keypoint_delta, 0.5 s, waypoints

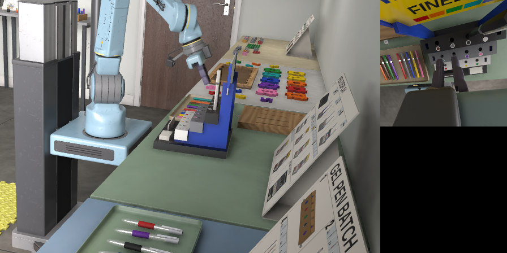R 78 306 1389, 45 89 -6, -16 1 -99, 14. Base. Camera 494, 3 31 95, 100 -9 0

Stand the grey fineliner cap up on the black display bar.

R575542597359524527358525528 B500500500
